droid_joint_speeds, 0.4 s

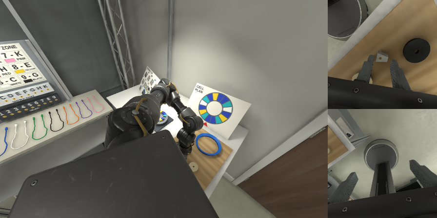R joints 116 11 -89 143 -72 20 -134, 304 -88 332, 0 0 -100, 0 -100 0, 110. L joints 68 55 -106 130 -70 -31 125, 312 331 47, 0 0 -100, 59 81 0, 34. Torso joints 856. Base. Head 67 41. Camera 83 78 720, 29 69 -66, 92 -39 0

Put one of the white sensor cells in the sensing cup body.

[0.00, 0.00, 0.00, 0.00, 0.00, 0.00, 0.01, 0.00, -0.07, 0.00, 0.00, -0.08, 0.07, -0.03, -0.10, 0.84, 0.000, 0.000, 0.000, 0.000, 0.00, 0.00]
